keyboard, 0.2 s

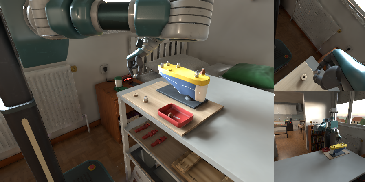R -17 270 714, 0 100 1, -83 0 55, 4, tips 15 34 124, 15 61 125, 7 44 64, -10 41 57, -21 40 52. Base. Camera 397, -2 45 89, 100 4 0

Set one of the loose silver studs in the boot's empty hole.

> d9 r37 s1 q8 x4 middle 0 1 -1 ring 0 1 -1 little 0 1 -1
